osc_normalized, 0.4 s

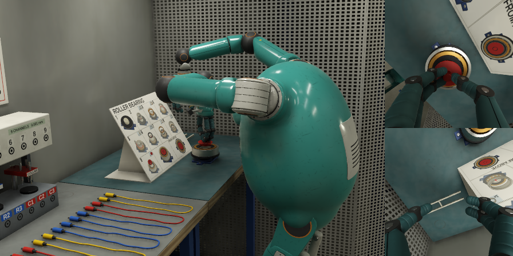R 550 -264 172, 0 -1 -100, 26 97 -1, 60, tips 0 -39 138, 12 38 139, -12 38 139. L 381 -120 95, 1 1 -100, 87 -50 0, 7, tips 0 12 145, 12 -11 146, -12 -12 147. Base. Camera -477 1485 577, 48 -84 -24, -87 -49 -3

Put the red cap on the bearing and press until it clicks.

[0.000, 0.000, 0.000, 0.000, 0.000, 0.000, 0.04, 0.000, 0.000, 0.000, 0.000, 0.000, 0.000, 0.000, 0.000, 0.000, -0.001, -0.002, -0.030, -0.011, 0.010, -0.001, 1.00, 0.000, 0.000, 0.000, 0.000, 0.000, 0.000, 0.000, 0.000, 0.000, 0.000, 0.000, 0.000]
